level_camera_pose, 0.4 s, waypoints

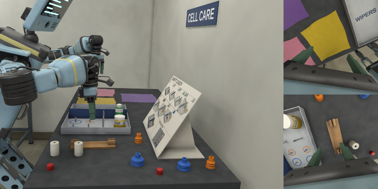R -187 331 1028, 10 100 1, 13 0 -99, 57. L -292 255 1677, 0 100 -1, -55 -1 -84, 110. Base. Camera 462, 1 22 97, 100 -5 0
R453583507510600501513500401057 L427564669500600499445499416110 B500500500

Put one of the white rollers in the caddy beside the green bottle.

R447584484501600500513499401057
